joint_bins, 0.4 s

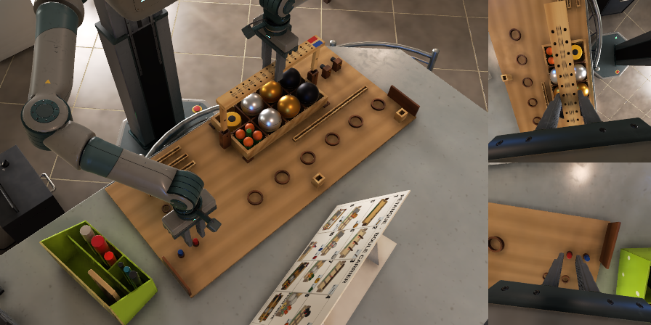R joints 84 41 -96 72 -92 78 -148, 714 -357 962, 0 0 -100, -1 -100 0, 30. L joints 86 30 -79 116 91 -100 -4, 518 94 1112, 0 0 -100, -100 1 0, 40. Torso joints 820. Base. Camera 1197 -598 2181, -40 34 -85, 65 76 0

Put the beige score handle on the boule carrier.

128 128 128 129 128 128 128 60 126 128 127 128 125 129 127 58 128 128 128 128
